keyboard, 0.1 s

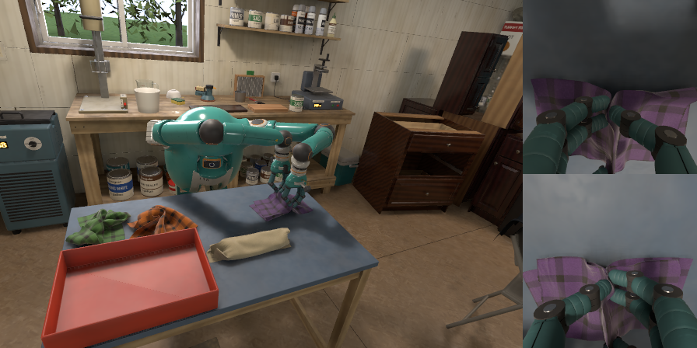R 143 634 1091, 3 100 -6, 88 0 47, 0, tips 0 -6 143, 12 7 144, -12 6 145. L 193 635 993, -2 100 4, -89 1 -46, 0, tips 0 7 143, 12 -8 145, -12 -8 145. Base. Camera 689, 5 46 89, 99 -11 0

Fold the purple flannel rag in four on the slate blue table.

-
